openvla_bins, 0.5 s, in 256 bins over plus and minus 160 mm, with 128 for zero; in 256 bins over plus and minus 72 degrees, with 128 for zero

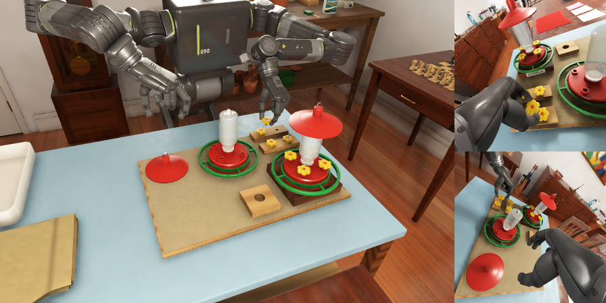R -150 -97 738, -1 80 60, 100 1 1, 62, tips 15 8 124, 24 85 126, 7 85 126, -10 40 66, -22 39 59. L 131 -106 987, -21 86 46, -62 -49 61, 18, tips 15 -24 124, 15 -68 125, 7 -45 63, -10 -43 56, -22 -42 51. Base. Camera 1405, 1 -79 -61

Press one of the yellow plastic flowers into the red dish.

128 128 128 128 128 128 166 128 128 128 128 128 128 128 128 128 128 128 128 128 128 128 89 140 109 129 100 106 6 128 128 128 128 128 128 128 128 128 128 128 128 128 128 128 128 128 128
